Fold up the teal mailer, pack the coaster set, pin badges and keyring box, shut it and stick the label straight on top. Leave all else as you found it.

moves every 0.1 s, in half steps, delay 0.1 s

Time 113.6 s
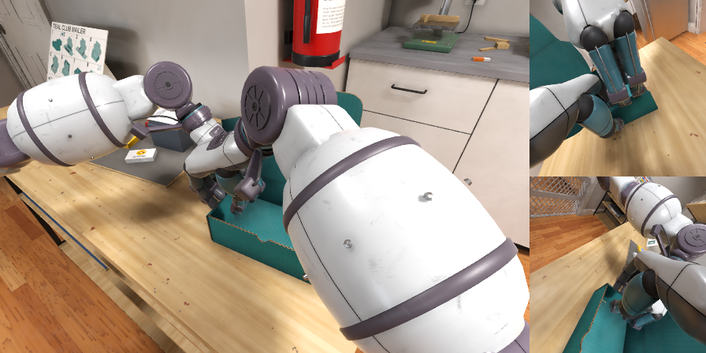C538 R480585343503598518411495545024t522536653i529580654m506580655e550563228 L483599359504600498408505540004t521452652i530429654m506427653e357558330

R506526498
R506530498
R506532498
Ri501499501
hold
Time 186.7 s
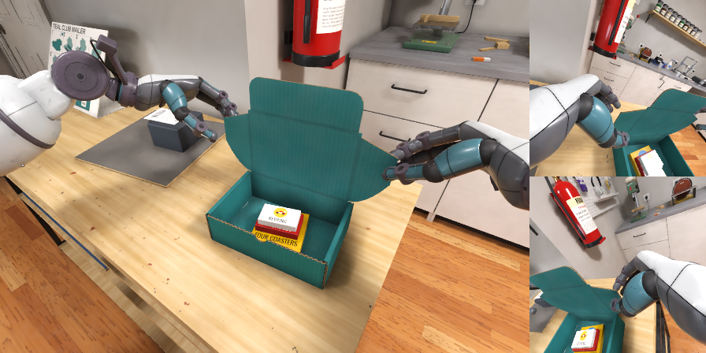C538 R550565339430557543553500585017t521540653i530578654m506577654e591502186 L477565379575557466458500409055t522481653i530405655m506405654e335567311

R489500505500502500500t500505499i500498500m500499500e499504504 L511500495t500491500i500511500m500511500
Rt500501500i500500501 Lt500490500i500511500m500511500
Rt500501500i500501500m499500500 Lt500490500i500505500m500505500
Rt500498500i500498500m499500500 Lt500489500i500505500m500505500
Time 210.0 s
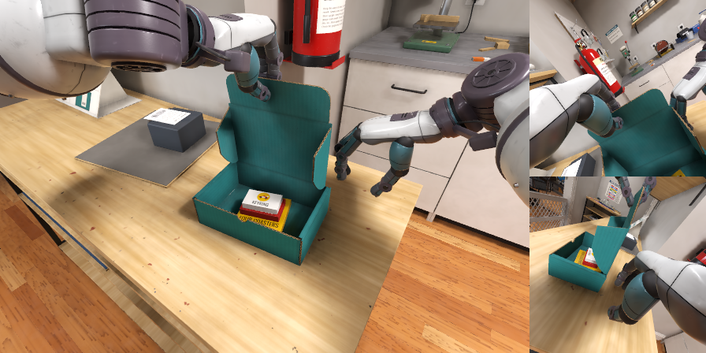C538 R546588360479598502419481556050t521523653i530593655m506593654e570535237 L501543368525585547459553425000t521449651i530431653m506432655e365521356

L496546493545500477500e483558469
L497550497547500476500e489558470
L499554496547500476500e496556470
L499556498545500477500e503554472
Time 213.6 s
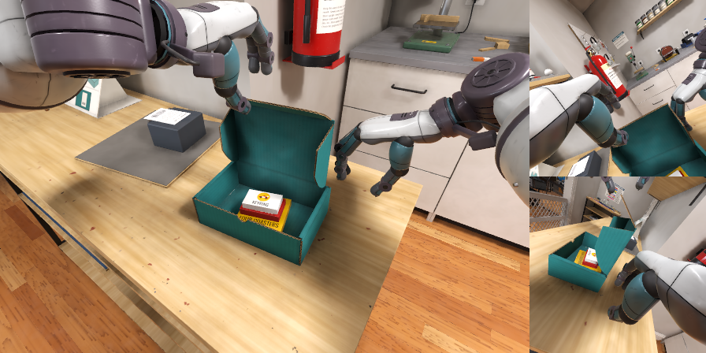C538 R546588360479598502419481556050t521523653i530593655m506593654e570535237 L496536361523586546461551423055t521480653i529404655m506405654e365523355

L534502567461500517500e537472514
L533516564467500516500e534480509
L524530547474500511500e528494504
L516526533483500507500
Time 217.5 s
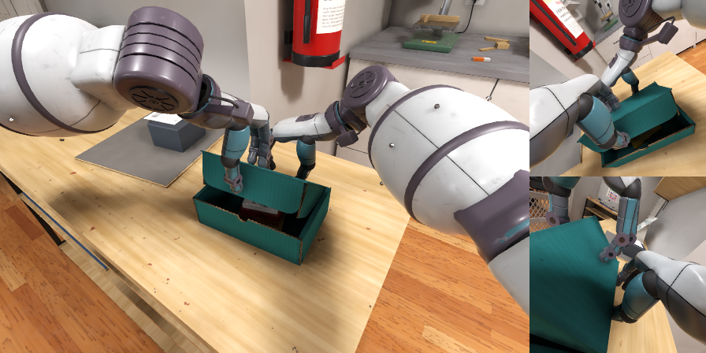C538 R507594374478598502418481554050t520523654i529593655m506593654e557543252 L492575353501600503454503411060t522485653i529405655m506404654e365534349

Ri501500499 L501506504500500500500
L501508504502500499500t500490499i500501499
Rt503500500 L500520500505500496500
L497528497509500495500e487510491
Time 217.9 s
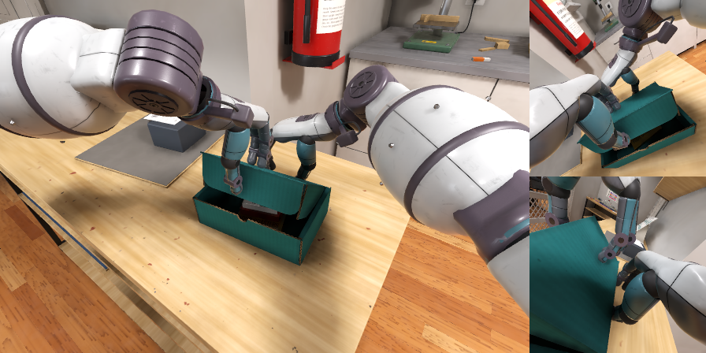C538 R507594374478598502418481554049t521523653i530593654m506593654e557543252 L492575353502600505454505411060t522486653i529407654m506405654e365535349

L496532493511500495500e485512490
Ri500500501 L493532491511500495500t500489500i500501501e484516488
Rt503499501 L492530486507500496500e484518488
L489522482e487514491
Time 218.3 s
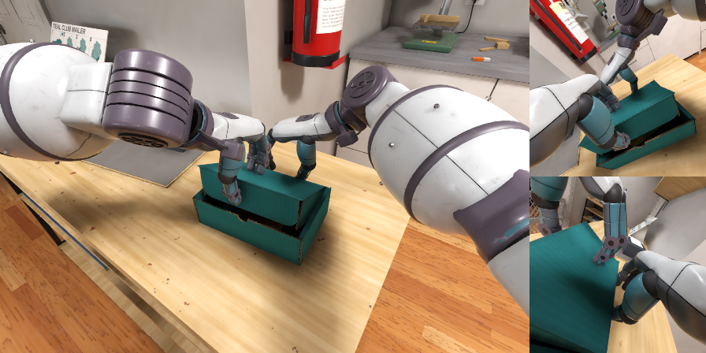C538 R507594374478598502418481555049t521523653i530593654m506593654e557543252 L491580351506599514454515412060t522486653i529407654m506404654e363537347

L488518479494500502500t500491499e492508494
L490518478489500505500
L494518485485500506500t500492499i500504499
L498518492482500509500t500491499i500505499m500505499
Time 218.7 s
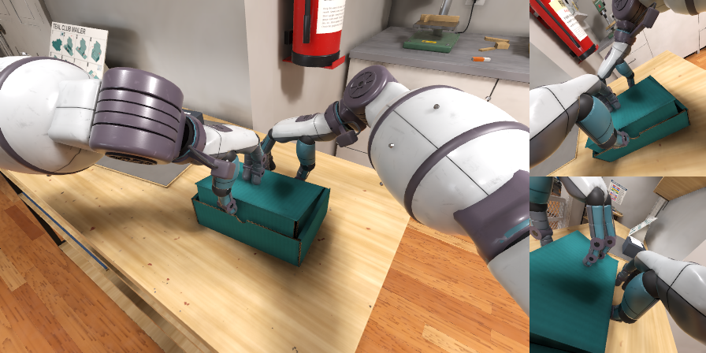C538 R507594374478598502418481555050t523522654i530593655m506593654e557543252 L489583347505599511454513412058t521482653i529405655m506403655e361539346

Rt500501500 L499516498482500509500t500492499i500506499m500505499
L500514500486500508500t500492499i500506499
Rt499500500 L500512500491500505500t500497500i500504500m500503500
L499510498i500498500m500498500
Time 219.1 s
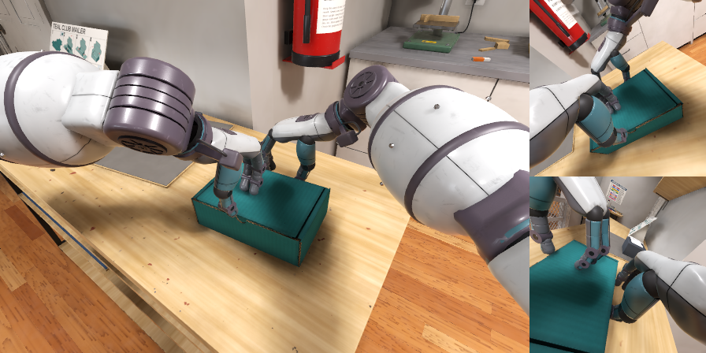C538 R507595374478598502418481555050t523523654i530593655m506593654e557543251 L488586346500600501454501411044t522473652i529410654m506408654e362539346

Rt498500500 Lt500507501i501493501m500496501
Li501492501
Li501492501
L501504502
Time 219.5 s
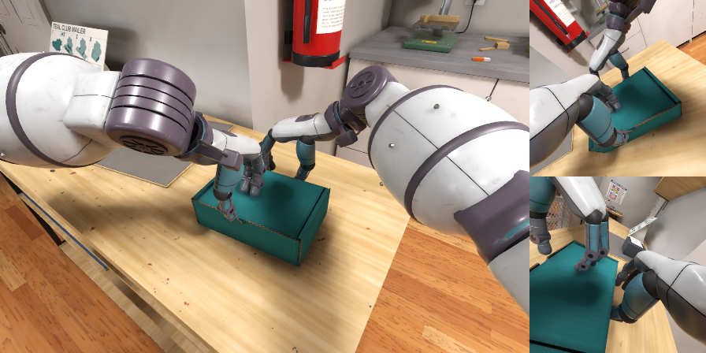C538 R507594374478598502419481555050t521523654i530593655m506593654e557543251 L488586345500600500454500411053t521479653i530406655m506405654e362539346

L501500502i500494500
hold
hold
L500502500i500501500
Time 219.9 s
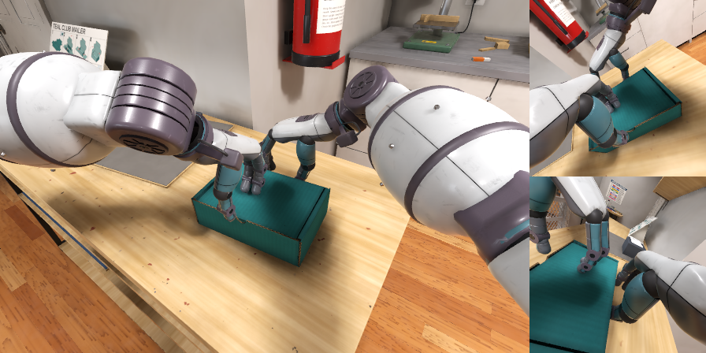C538 R507595374478598502419481555050t521523654i530593655m506593654e557543251 L488586345500600500454500411057t521480653i530401655m506405655e362539346

Li500502500
Li500503500
Li500504500
L500506500i500504500
L499506498500498500500
L499506498i500503500
hold
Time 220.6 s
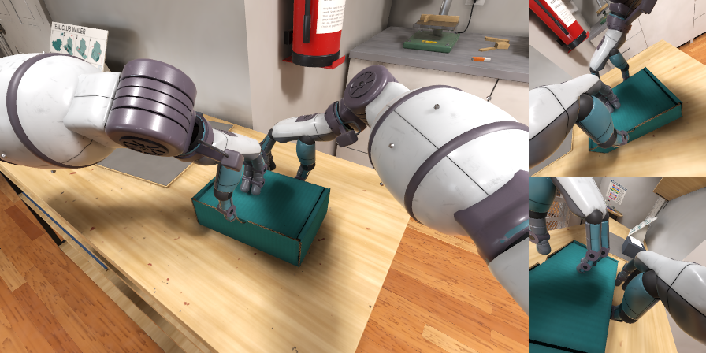C538 R507594374478598502419481555050t521523654i530593655m506593654e557543251 L488586345500600501454501411056t521480653i530403655m506405655e362540346

Li500504500
hold
Le499518488
Li500504500e498542471
Le499556461
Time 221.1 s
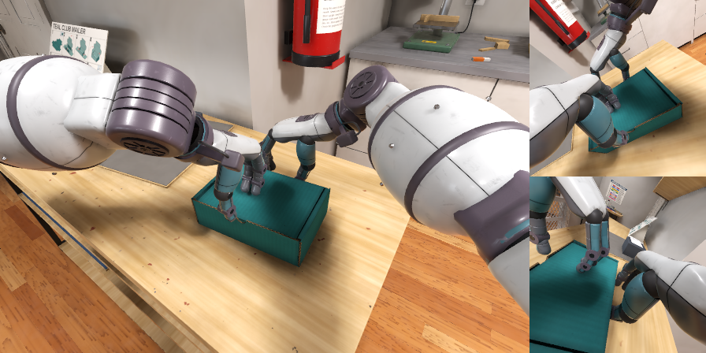C538 R507594374478598502419481555050t521523654i530593655m506593654e557543251 L488586345501600501455501411056t521480653i530404655m506405655e362541345

Le503560458
L501506498e506560455
Le507558452
Le509556450
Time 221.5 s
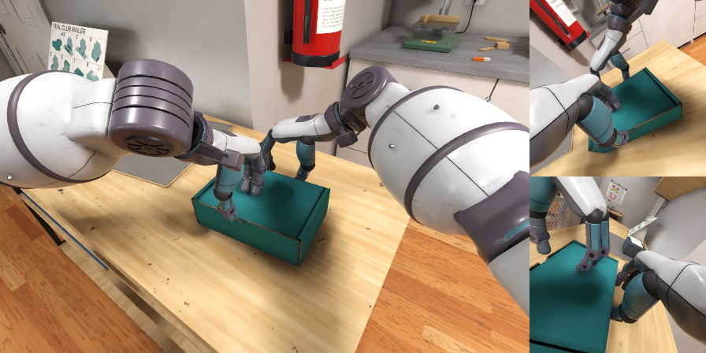C538 R507595374478598502419481555050t521523654i530593655m506593654e557543251 L489586345501600501455501411055t521480653i530405655m506405655e362553336

L499506498e511556449
Li500502499e512556447
Le515556444
Le519552443
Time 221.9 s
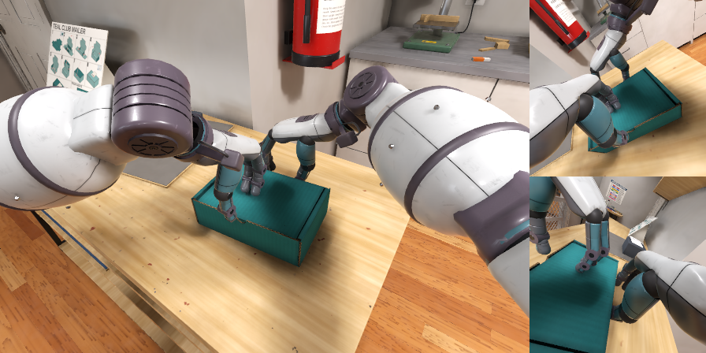C538 R507595374478598502419481555050t521523654i530593655m506593654e557543251 L489586345501600500455501411055t521480653i530405654m506405655e364564326

Le521550442
Le522548440
Li500500501e526548437
Li500499501e528546436
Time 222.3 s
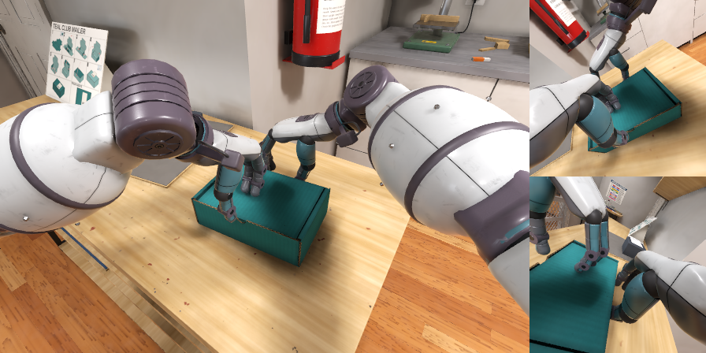C538 R507594374478598502419481555050t521523654i530593655m506593654e557543251 L489586345501600500454501411054t521480653i530406654m506404654e368574314

L499506498m499499500e530542435
Le533540432
Rt500501500i500499500 Li500501500m500501500e537536431
R505496503t500504500i500495500m500496500 L500498500499502502500t500496500i500504500m500504500e532526451
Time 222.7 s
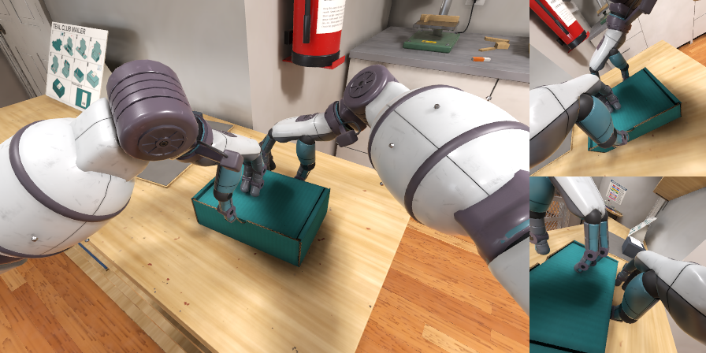C538 R507594374478598502419481555050t521523654i530593655m506593654e557543251 L488586345501600501455501411055t521480653i530406655m505404654e374583301

R514488504t500506500i500494500m500493500 L500484500t500493500i500508500m500508500
R526478505i500494500m500495500 L493466510501504498500t500490500i500506500m500510500
R538470502t500505500i500494500m500495500 L479452522504512491500t500490500i500505500m500505500
R544466494t500505500m500496500 L458450543508526483500t500496500i500504500m500505500
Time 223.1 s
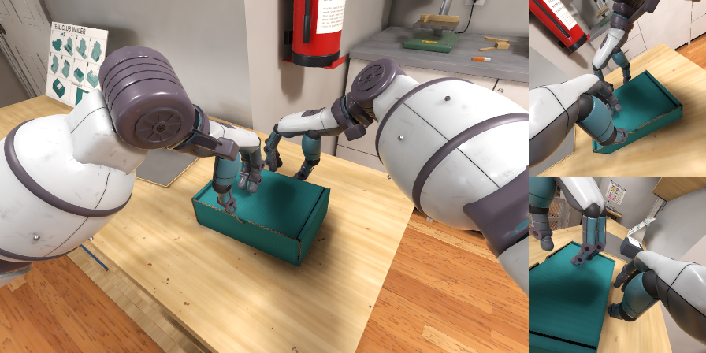C538 R511591375478598502419481555038t521528654i530587655m506587654e558542252 L488581346502600501452502412039t522472653i530413655m506413655e378585296

R548464484t500503499i500497499m500499500 L441454564510538476500t500497500i500504500m500503500
R548462478t501512497i500492498m500496499 L429460578513544471500t500498499
R549464476t500502500i500499500m500499500 L425464581512546468500t501489498i500507499m500504499
R551470467499498498500t500506499i500496500m500497500 L426468585514546467500t500499500i500501500m500501500
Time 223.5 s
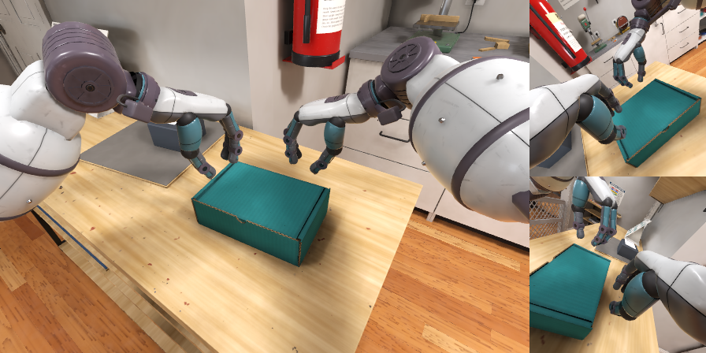C538 R521583371478598503419481555025t522537652i530579654m506584654e562538249 L476572360519598506432518429030t522467653i530417655m506416654e358581301

R554472456499498496500t499495501i500504501m500500501e535476461 L430474591512546468500t500495499i500503499m500502499
R553476445498498494500e538476452 L434482591512542468500t499505501i500497500m500499500
R551482440498498494500m500501500e537480446 L438488590510538468500e422446520
R550490434498496492500e536484442 L440498590508536471500e461468515
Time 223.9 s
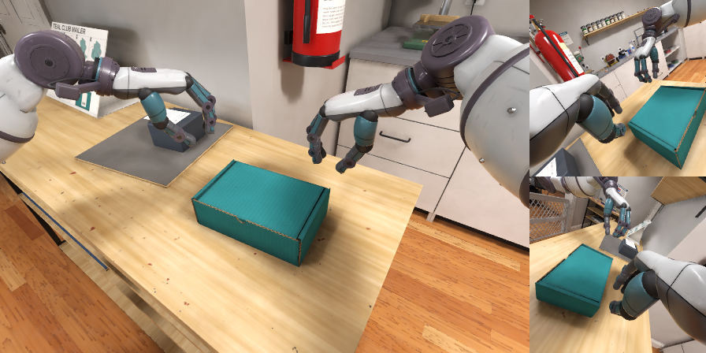C538 R532578362482598502417484554028t521534653i530582655m506583655e570534240 L464567378541591505419539456026t522465653i530419654m506418654e332567307

R553490425497496490500e537480433 L442502595509536473500e497484520
R557492415497494490500e536478423 L444508601511538474500e530498527
R559496406499494490500e536476415 L445510605511538472500
R561496401499494488500 L443512608511540472500
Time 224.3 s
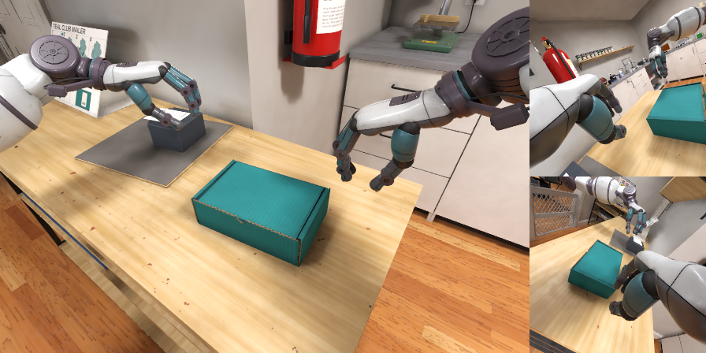C538 R543576345489599501415490551030t521533653i530583655m506583654e577530226 L452567398559581498420557481030t521467653i530417654m506417654e329563311

R556496405497494488500 L445512601509538474500
R551496415497494490500 L453512592509534479500
R547496422497494490500 L459512584509530481500
R541498432497496490500 L462510573508526485500
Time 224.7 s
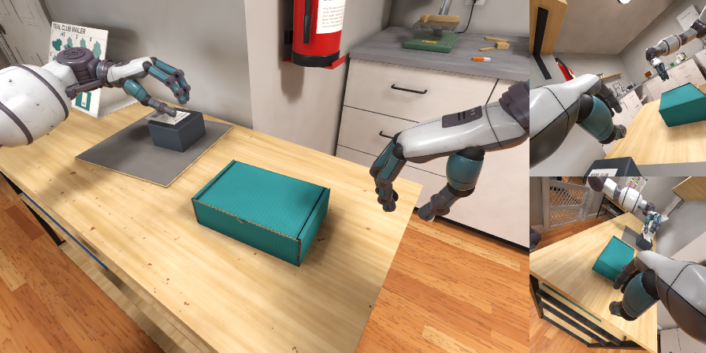C538 R555575326497600500412497548030t521533653i530583655m506583654e583524208 L442569417571569487431572505030t521467653i530417654m506417654e346560325

R534498445498498492500 L471508558505522488500
R520500467 L483504534503514495500
hold
hold
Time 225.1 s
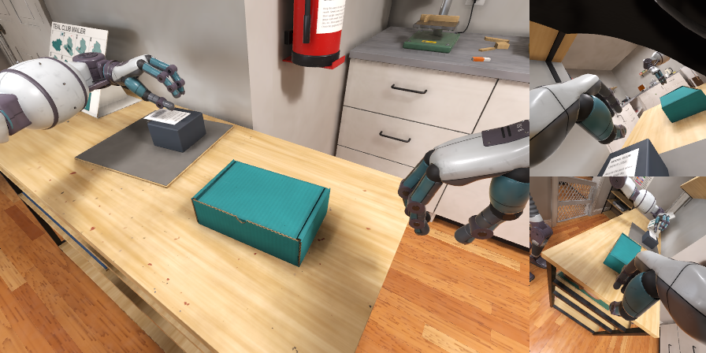C538 R561575316502600500412502547030t521533653i530583655m506583654e586520197 L437569427575563480439578517030t521467653i530417654m506417654e360548339

R498498501
hold
hold
B500501500
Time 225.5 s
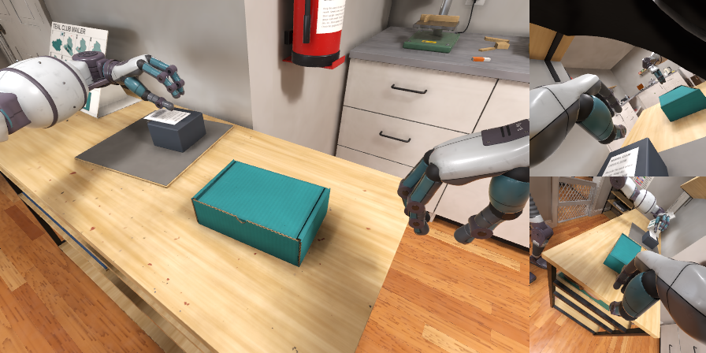C538 R561574316502600499412502547030t521533653i530583655m506583654e586520197 L437570427574564480438577517030t521467653i530417654m506417654e359548340

B501506500
B502513500
B502520500
B503525500
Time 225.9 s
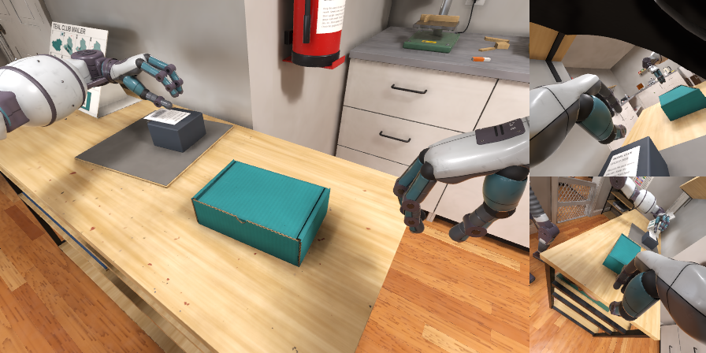C538 R559574318501600500412501547030t521533653i530583655m506583654e584520198 L435569429574564480438577517030t521467653i530417654m506417654e358548341

B503530500
B504533500
B504535500
B505536500
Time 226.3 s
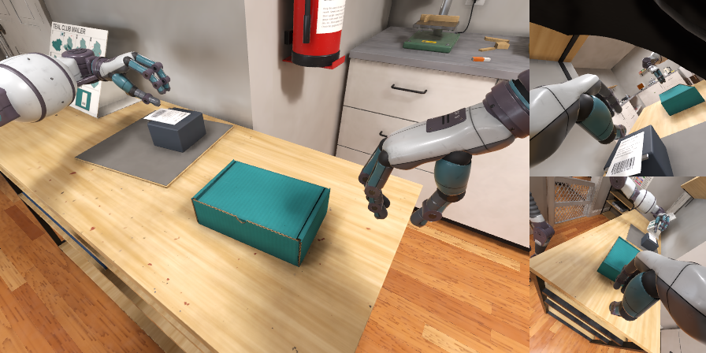C538 R548574325501600499412502547030t521533653i530583655m506583654e574520205 L424570436574564480438577517030t521467653i530417654m506417654e348548348

B504535500
B504532500
B503529500
B503524500
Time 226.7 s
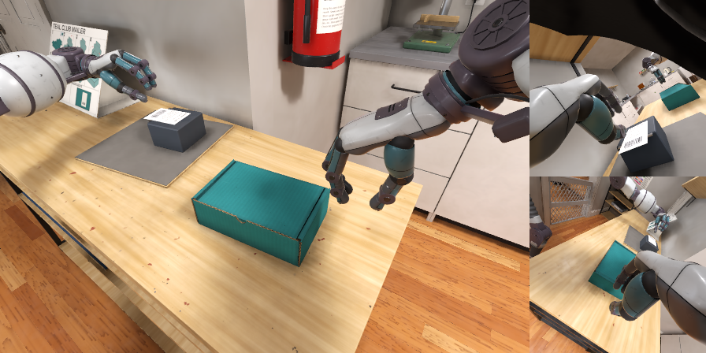C538 R535574334502600499412502547030t521533653i530583655m506583654e562520213 L411570445574564480438577517030t521467653i530417654m506417654e335548356

B502518500
B502512500
hold
hold
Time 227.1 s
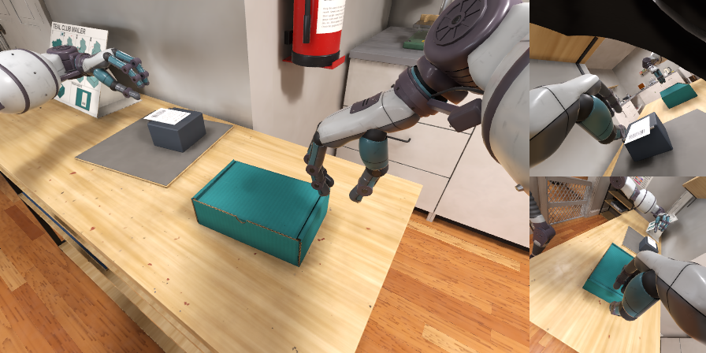C538 R530574338502600499412502547030t521533653i530583655m506583654e555520218 L405570449574564480438577517030t521467653i530417654m506417654e329548361

hold
hold
hold
hold
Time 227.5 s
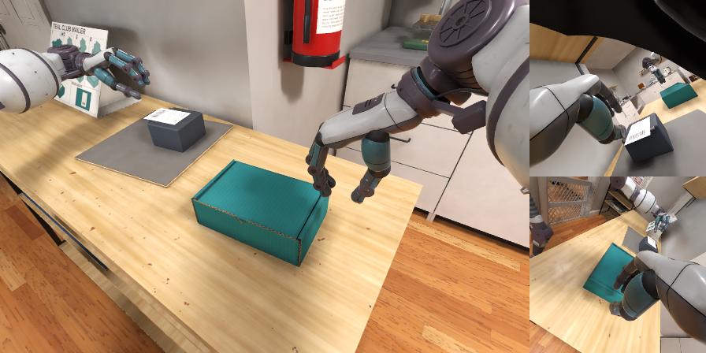C538 R530574337501600500412502547030t521533653i530583655m506583654e555520218 L406569448574564480438577517030t521467653i530417654m506417654e329548361

hold
hold
hold
L502510499t500499500i500499500m500499500
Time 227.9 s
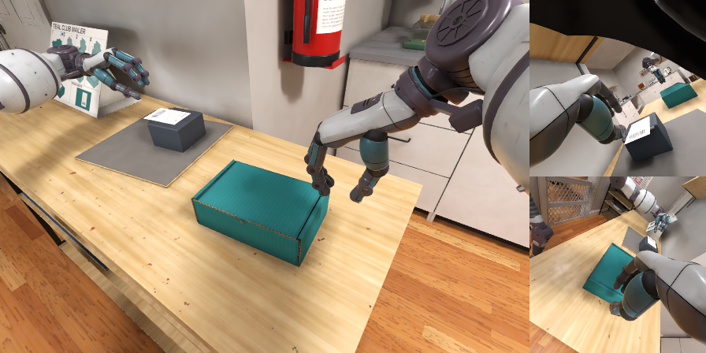C538 R530574338502600499412502547030t521533653i530583655m506583654e555520218 L406570448574564480438577517030t521467653i530417654m506417654e328548361

L503524497t500495499i500501500m500501500
L505542496t500499500i500500501
L507550496t500498500i500501500m501500500
L509554495t500502500m500500501
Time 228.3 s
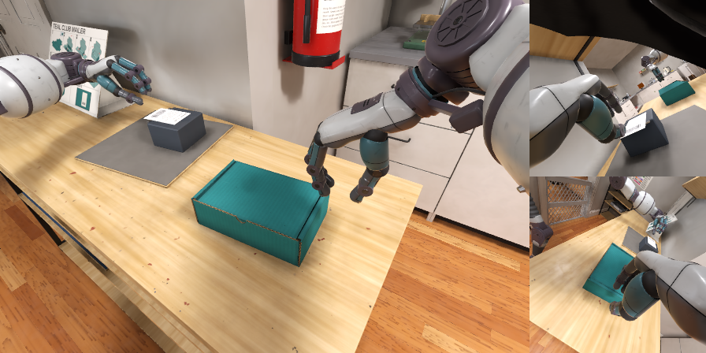C538 R530574338502600499412502547030t521533653i530583655m506583654e555520218 L407576448574564480438577517027t521465653i530417655m506418654e330549361

L509552495
L511544495t500501500
L517534493
L522518490
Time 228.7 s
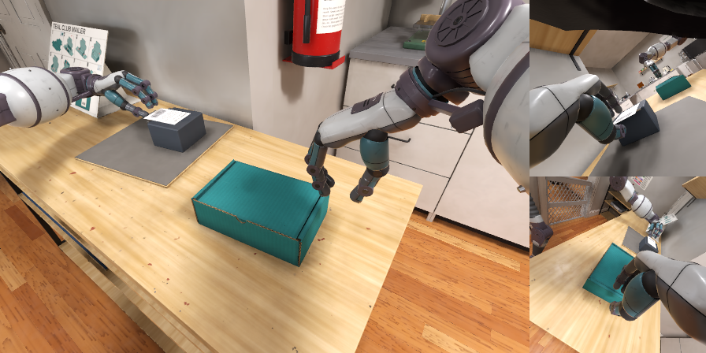C538 R530574338502600499412502547030t521533653i530583655m506583654e555520218 L409586447574564480438577517028t521466653i530418654m506418655e334550361

L524506489
L521500492
L517500493
L509500495500502500500
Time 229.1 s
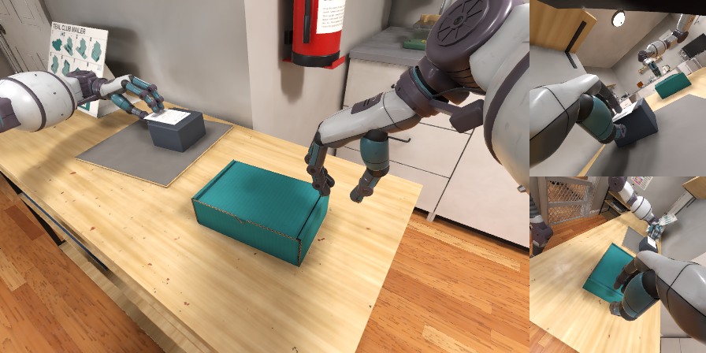C538 R530574338502600499412502547030t521533653i530583655m506583654e555520218 L413587445574564480438577517028t521466653i530418654m506418655e336552359

hold
hold
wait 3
L500498500
hold
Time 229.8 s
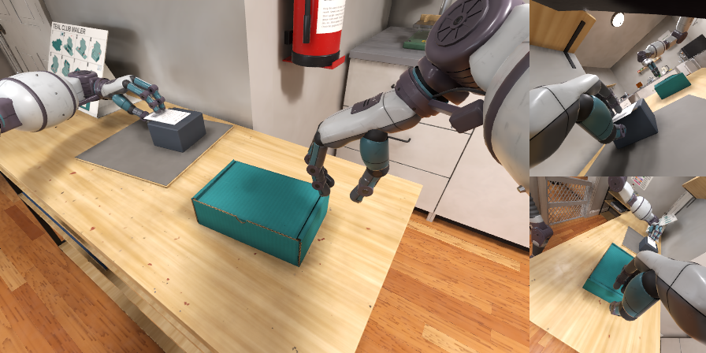C538 R530574338502600499412502547030t521533653i530583655m506583654e555520218 L414587444574564479438577517028t521466653i530418654m506418655e337552359

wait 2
Lt500498500i500502500m500504499
Lt500496500i500504500m500506499
L500498500
Lt500497500i500504500m500505500
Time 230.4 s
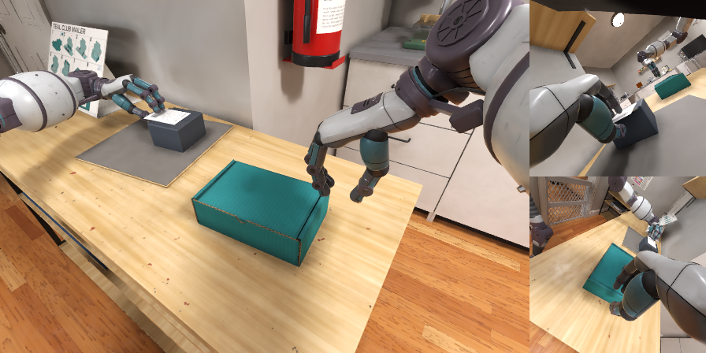C538 R530574338502600499412502547030t521533653i530583655m506583654e555520218 L414587444574564479438577517024t521464653i530420654m506421654e336552359

Lt500497500i500504500m500504500
Lt500497500i500504500m500504500
Lt500497500i500504500m500504500
Lt500497500i500504500m500504500
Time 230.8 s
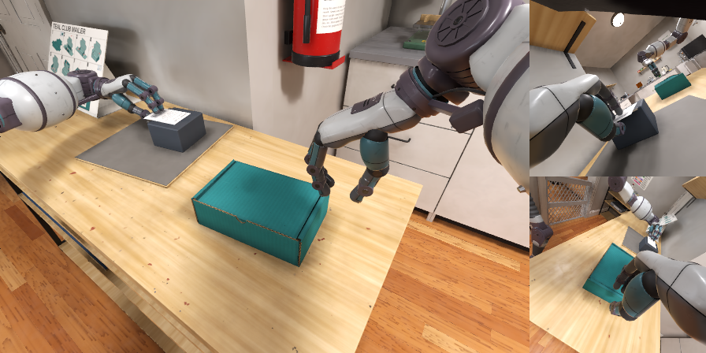C538 R530574338502600499412502547030t521533653i530583655m506583654e555520218 L414587444574564479438577517015t521461653i530425654m506426654e336552359

Lt500497500i500504500m500504500
Lt500496500i500504500m500499500
L500502500i500504500m500499500
Lt500501500i500505500
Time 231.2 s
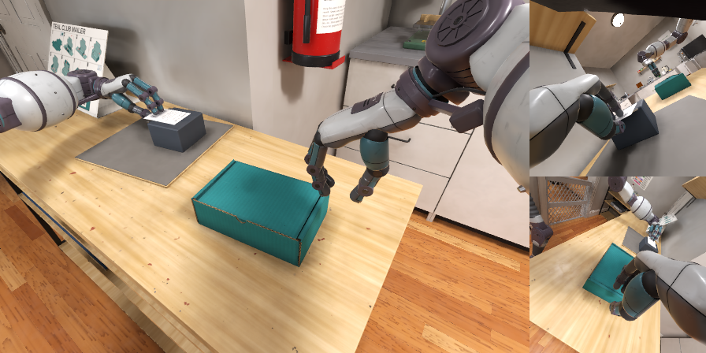C538 R530574338502600499412502547030t521533653i530583655m506583654e555520218 L414587444574564479438577517008t522458653i530429654m506429655e336552359

Lt500498499i500502499m500502499
Lt500494498i500503498m500504499
hold
hold
